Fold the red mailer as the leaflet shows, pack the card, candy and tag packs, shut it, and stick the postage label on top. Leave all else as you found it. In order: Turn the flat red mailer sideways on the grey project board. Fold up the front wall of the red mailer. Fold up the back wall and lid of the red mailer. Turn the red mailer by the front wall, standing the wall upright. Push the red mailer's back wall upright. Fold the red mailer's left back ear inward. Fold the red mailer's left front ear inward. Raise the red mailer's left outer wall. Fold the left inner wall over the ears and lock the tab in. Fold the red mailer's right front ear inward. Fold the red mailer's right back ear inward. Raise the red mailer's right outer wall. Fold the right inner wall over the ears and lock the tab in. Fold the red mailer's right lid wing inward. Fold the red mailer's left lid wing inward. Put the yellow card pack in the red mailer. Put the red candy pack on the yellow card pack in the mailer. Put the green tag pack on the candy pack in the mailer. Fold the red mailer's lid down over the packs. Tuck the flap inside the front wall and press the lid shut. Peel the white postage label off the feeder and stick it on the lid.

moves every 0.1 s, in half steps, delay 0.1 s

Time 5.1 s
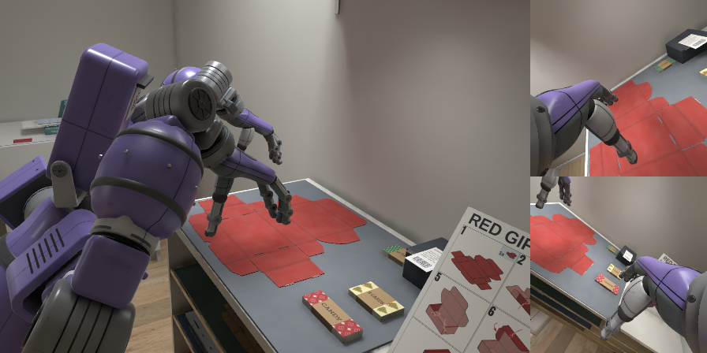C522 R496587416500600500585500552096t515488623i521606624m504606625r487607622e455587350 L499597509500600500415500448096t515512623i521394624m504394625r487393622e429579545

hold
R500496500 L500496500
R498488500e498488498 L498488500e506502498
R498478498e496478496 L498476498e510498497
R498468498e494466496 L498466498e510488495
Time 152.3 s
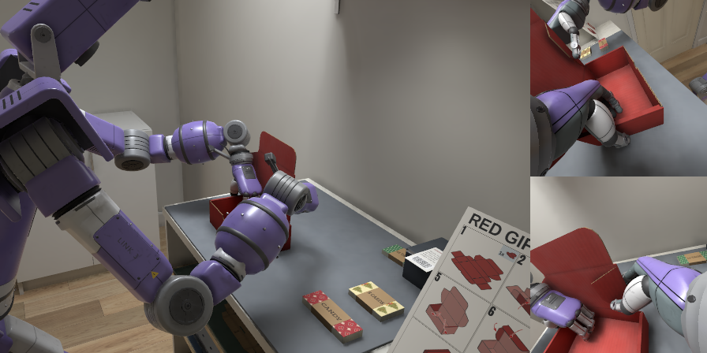C522 R517619507461557572589506544008t514533625i521555625m504556625r487555621e469622410 L488643534483599498446492584041t514485625i521428625m504429624r488432621e414606554

hold
hold
L500500500500500500500
hold
hold
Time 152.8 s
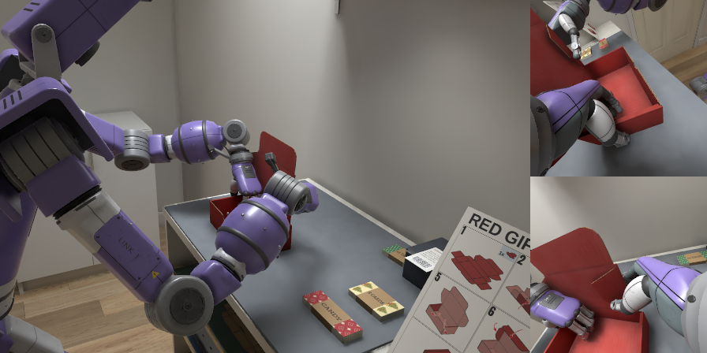C522 R517619507461557572589506544008t514533625i521555625m504556625r487555621e469622410 L488643534483599498446493584041t514484625i521428625m504429624r488432621e414606554

hold
L500500500500500500500
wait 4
Lt501498500i500499501m500496501r500498501
Rt499500500 Lt501504500i500491501m500490501r499490501
Rt500499500i500501500m500501500r500501500 Lt501511500i500484500m500485501r500481501
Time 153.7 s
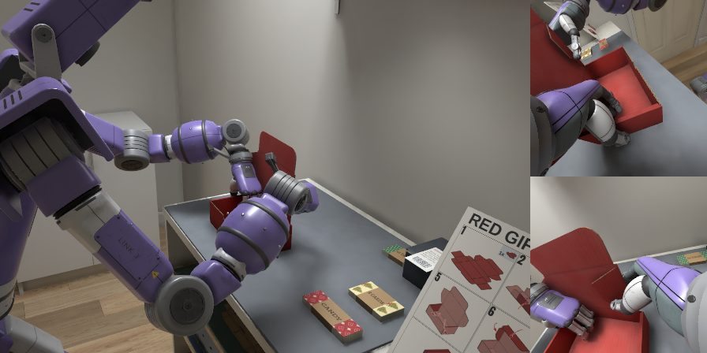C522 R517619507461557572589506544008t514533625i521555625m504556625r487555621e469622410 L488643534484599498446493584042t514484625i521427626m504427625r488430622e413606555

R500502497t500498500i500502500m500502500r500502500 Lt501513500i500484500m500485501
R499500492t500497500i500503500m500503500r500503500 Lm500484500r500490500
R500500483t500497500i500503500m500503500r500503500 Lm500487500r500490499
R507500470t501492499i500509500m500510500r500510500 Lm500488500r500494499
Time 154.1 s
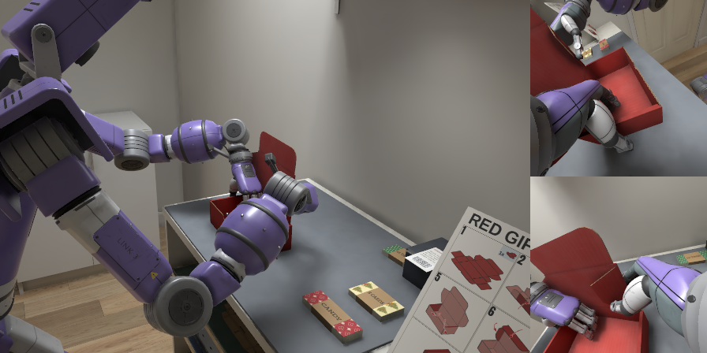C522 R517619505461557572589506544015t514529625i521559625m504559625r487558622e469622408 L488643534484599498446493584072t515497625i521409626m504410625r488410622e413606555

R515500459t502487499i500514500m500514500r500513500 Lr500497499
R519500450t501487499i500514500m500514500r501511500 Lr500501500
R521500444t500493500r500510500 L498502499502500501500
R523500440t500500501r500506500 L491486496508498496500m500499501
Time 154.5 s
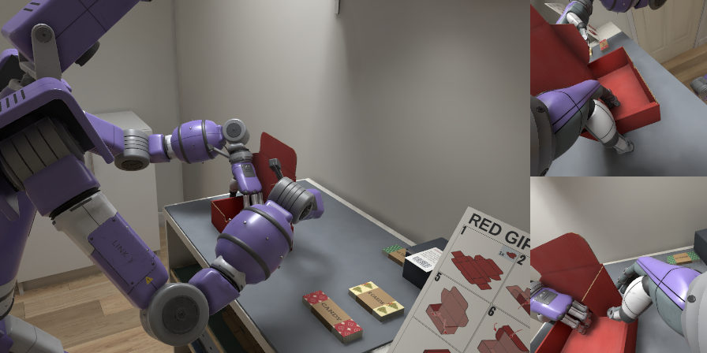C522 R520619497461557572589506544042t515517624i521573625m504573625r488571622e468622403 L488643534484599498446493584076t515498625i521409626m504404625r488408622e413606555

R523500440t500502500 L477466491514496488500m500500501
R518498444498494496500t500502500 L463436490509492487500m500504500
R511498451495486489500 L451418492500488493500m500505500
R499500467493478483500 L454418506491484499500m500504500
